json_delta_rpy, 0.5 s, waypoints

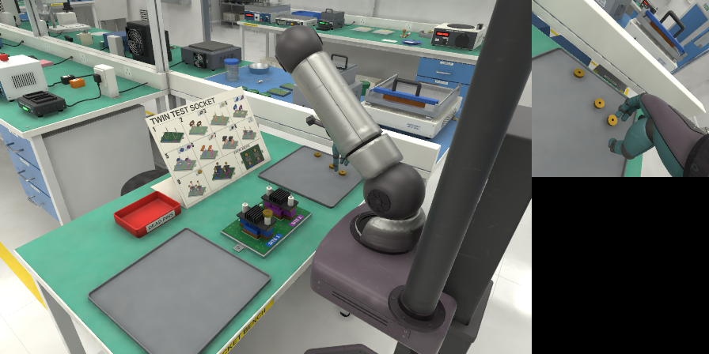R 362 -405 62, 0 1 -100, -1 -100 -1, 41, tips 15 19 124, 24 74 125, 6 75 126, -10 40 66, -21 39 60. Base. Camera -96 616 680, 52 -67 -53, -79 -62 1

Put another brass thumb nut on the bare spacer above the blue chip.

{"arm": {"position": {"x": -0.7, "y": -29.2, "z": -10.3}, "rotation": {"roll": 0.0, "pitch": -0.1, "yaw": 0.4}, "thumb": {"thumb_x": 0.1, "thumb_y": 0.3, "thumb_z": 0.0}, "index": {"index_x": 0.0, "index_y": -0.1, "index_z": 0.0}, "middle": {"middle_x": 0.0, "middle_y": -0.4, "middle_z": 0.0}, "ring": {"ring_x": 0.0, "ring_y": 0.0, "ring_z": 0.2}, "little": {"little_x": 0.4, "little_y": 0.0, "little_z": 0.0}}, "base": {"forward": -0.1, "left": -0.1, "turn_left": 0.0}}
